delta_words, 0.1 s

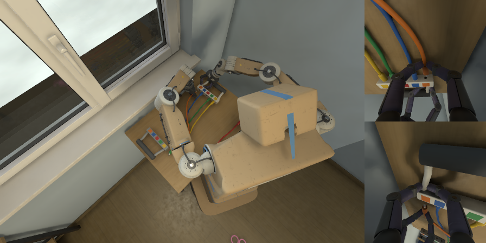R 118 1038 715, -45 89 7, 65 37 -67, 7, tips 0 -13 145, 0 10 144. L 41 1026 635, 18 97 16, -69 1 72, 4, tips 0 10 145, 0 -11 147. Base. Camera 1061, -2 92 40, 100 2 0

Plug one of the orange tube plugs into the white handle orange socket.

R right 0 close 7t500509496i500488495 L right 5 down 8 away 5 tipaway 0 close 4t500465476i500549459 B500500500
